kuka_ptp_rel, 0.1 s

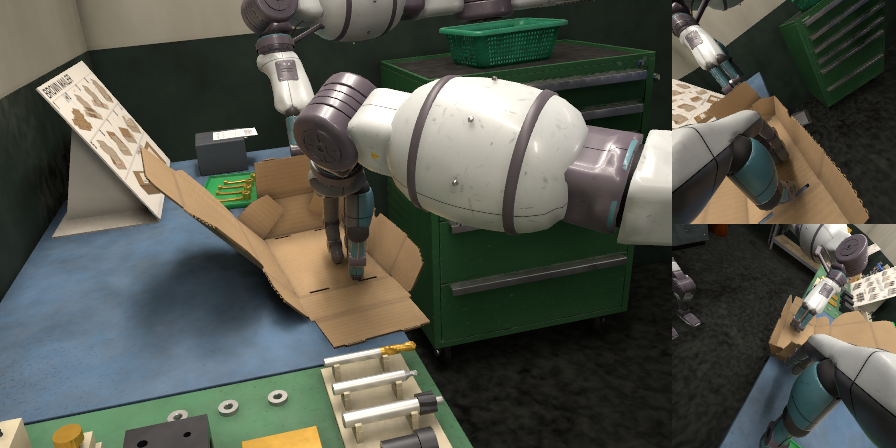R joints 114 25 -82 53 104 -86 -73, 900 -167 963, 4 -25 -97, -15 95 -26, 111, tips 23 -7 154, 30 128 154, 6 122 156. L joints 91 33 -59 75 91 -73 -48, 832 107 873, 0 0 -100, -16 99 0, 36, tips 21 -29 153, 29 -85 154, 6 -87 154. Torso joints 423. Base. Camera 848 883 1243, 0 -93 -38, -100 3 -9

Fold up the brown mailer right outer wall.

R: GRIP(81.4)
R: SET_thumb({thumb_x 0.4, thumb_y 3.7, thumb_z -0.2})
R: SET_middle({middle_x -1.0, middle_y -5.9, middle_z -0.2})
L: GRIP(34.6)
